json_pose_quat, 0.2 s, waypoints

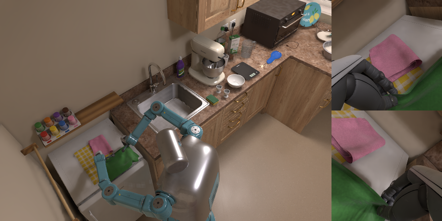R 578 -160 877, 3 -2 -100, 90 -44 4, 0, tips 14 40 123, 21 55 125, 5 55 125. L 664 13 888, -2 -13 -99, -90 44 -3, 0, tips 15 -39 124, 23 -50 125, 5 -50 125. Base. Camera -193 579 2399, 32 -58 -75, -91 -41 -6
{"right": {"position": [0.578, -0.160, 0.877], "rotation": [0.016, 0.849, 0.529, 0.009], "gripper": 0.000, "thumb": [0.014, 0.040, 0.123], "index": [0.021, 0.055, 0.125], "middle": [0.005, 0.055, 0.125]}, "left": {"position": [0.664, 0.013, 0.888], "rotation": [0.044, 0.526, -0.848, 0.047], "gripper": 0.000, "thumb": [0.015, -0.039, 0.124], "index": [0.023, -0.050, 0.125], "middle": [0.005, -0.050, 0.125]}, "base": [0.000, 0.000, 0.000]}

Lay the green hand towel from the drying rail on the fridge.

{"right": {"position": [0.584, -0.162, 0.876], "thumb": [0.016, 0.054, 0.118], "index": [0.021, 0.044, 0.121], "middle": [0.005, 0.049, 0.122]}, "left": {"position": [0.669, 0.010, 0.887], "thumb": [0.017, -0.053, 0.119], "index": [0.020, -0.039, 0.120], "middle": [0.005, -0.044, 0.122]}}
